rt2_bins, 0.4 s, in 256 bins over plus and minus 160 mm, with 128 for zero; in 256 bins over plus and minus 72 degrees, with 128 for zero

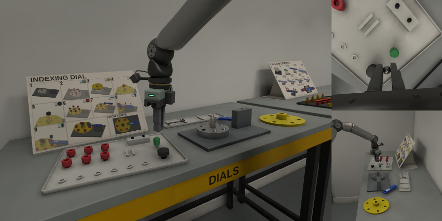R 371 -499 88, 7 -8 -99, -74 -68 0, 14. Camera 587 10 260, -42 -88 -22, -89 44 -6

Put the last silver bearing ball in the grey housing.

0 42 121 119 133 132 122 255
